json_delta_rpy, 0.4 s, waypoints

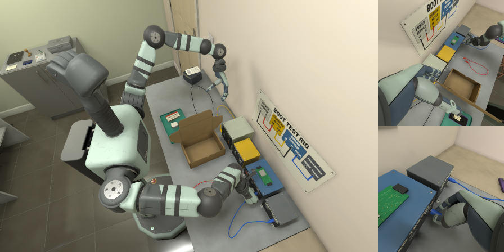R 610 -165 50, 43 31 -85, 25 -94 -21, 2, tips 12 28 104, 13 49 106, 6 37 57, -9 35 51. L 473 251 372, -61 -42 -67, -79 23 57, 81, tips 13 10 103, 18 -89 104, 3 -89 105, -11 -90 102. Base. Camera 351 -406 1034, -3 59 -81, 99 -8 -10

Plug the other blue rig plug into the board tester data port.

{"right": {"position": {"x": 4.2, "y": 3.1, "z": -0.7}, "rotation": {"roll": 0.1, "pitch": -0.1, "yaw": 0.0}, "grip": 0.00, "thumb": {"thumb_x": 4.1, "thumb_y": 23.3, "thumb_z": -10.0}, "index": {"index_x": 4.9, "index_y": -24.0, "index_z": -10.6}, "middle": {"middle_x": 0.0, "middle_y": 1.0, "middle_z": -2.0}, "ring": {"ring_x": 0.0, "ring_y": 1.0, "ring_z": -2.0}}, "left": {"position": {"x": 0.1, "y": 0.2, "z": -0.1}}}
